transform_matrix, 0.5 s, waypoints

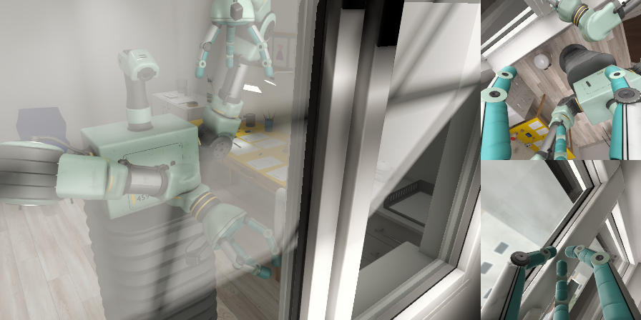R 539 16 1232, 84 28 -47, -40 90 -16, 18, tips 0 -16 147, 14 8 146, -14 10 147. L 291 112 1556, 0 0 -100, 0 -100 0, 142, tips 0 82 147, 71 -41 147, -71 -41 147. Camera 943 -344 1678, -74 54 -39, 59 81 1
right matrix: -0.379 -0.398 0.835 0.539 -0.325 0.903 0.282 0.016 -0.866 -0.165 -0.472 1.232; gripper: 0.018; thumb: 0.000 -0.016 0.147; index: 0.014 0.008 0.146; middle: -0.014 0.010 0.147
left matrix: 1.000 0.001 -0.002 0.291 0.001 -1.000 0.003 0.112 -0.002 -0.003 -1.000 1.556; gripper: 0.142; thumb: 0.000 0.082 0.147; index: 0.071 -0.041 0.147; middle: -0.071 -0.041 0.147

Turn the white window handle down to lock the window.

right matrix: -0.375 -0.404 0.835 0.538 -0.358 0.893 0.271 0.040 -0.855 -0.197 -0.479 1.233; gripper: 0.035; thumb: 0.000 -0.017 0.147; index: 0.015 0.008 0.147; middle: -0.025 0.035 0.149
left matrix: 1.000 0.000 -0.001 0.290 0.000 -1.000 0.004 0.110 -0.001 -0.004 -1.000 1.556
